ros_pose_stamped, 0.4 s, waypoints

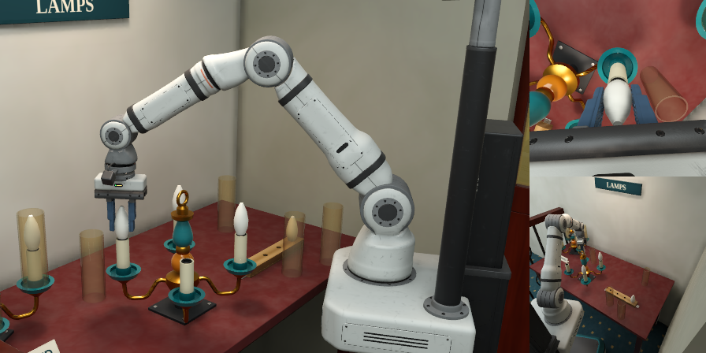R 657 46 226, 0 0 -100, 98 18 0, 33. Camera 92 1384 809, 16 -94 -30, -98 -18 4
pose: {position: {x: 0.6573, y: 0.0459, z: 0.2257}, orientation: {x: -0.640, y: -0.768, z: 0.000, w: 0.000}}
gripper: {position: 0.0332}

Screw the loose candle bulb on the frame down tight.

pose: {position: {x: 0.6576, y: 0.0458, z: 0.2253}, orientation: {x: -0.789, y: -0.614, z: 0.000, w: 0.001}}
gripper: {position: 0.0274}
